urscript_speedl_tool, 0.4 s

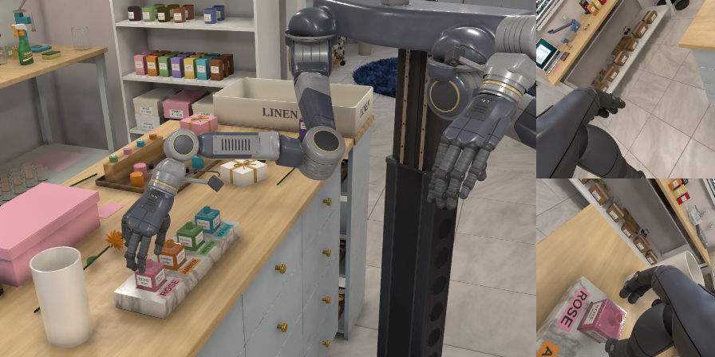R -264 632 1050, -21 98 6, -38 -2 -92, 56, tips 15 11 125, 24 82 125, 7 82 126, -10 41 64, -22 40 58. L 278 387 831, 0 100 0, 77 0 64, 96, tips 15 12 123, 21 -106 124, 4 -106 125, -13 -107 122, -28 -104 102. Base. Camera 737, -1 40 91, 100 3 0

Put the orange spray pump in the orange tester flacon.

speedl(in_tool([-0.006, -0.006, -0.016, 0.00, 0.00, 0.00]), a=5) # right
rq_move(128) # right
set_thumb([-0.001, 0.020, 0.000]) # right
set_index([0.000, -0.013, 0.000]) # right
set_middle([0.000, -0.017, 0.000]) # right
set_ring([0.000, -0.003, 0.002]) # right
set_little([0.000, -0.002, 0.003]) # right
speedl(in_tool([0.000, 0.000, 0.000, 0.00, 0.00, 0.00]), a=5) # left
rq_move(0) # left
set_thumb([0.000, 0.000, 0.000]) # left
set_index([0.000, 0.000, 0.000]) # left
set_middle([0.000, 0.000, 0.000]) # left
set_ring([0.000, 0.000, 0.000]) # left
set_little([0.000, 0.000, 0.000]) # left
set_base([0.000, 0.000, 0.000])
